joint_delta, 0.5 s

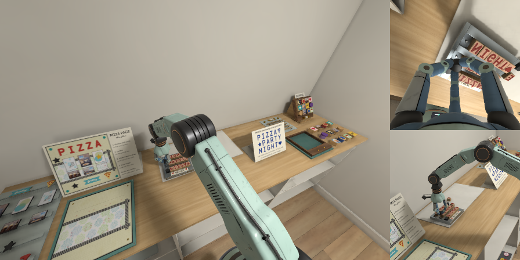R joints -14 51 69 -1 55 106, 607 156 81, 0 1 -100, -3 -100 -1, 16, tips 0 -12 147, 15 9 147, -16 8 147. Torso joints 311. Base. Camera 49 177 736, 73 -30 -62, -38 -93 0

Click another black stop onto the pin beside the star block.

R494510492487506514485t500505498i491496496m507497497
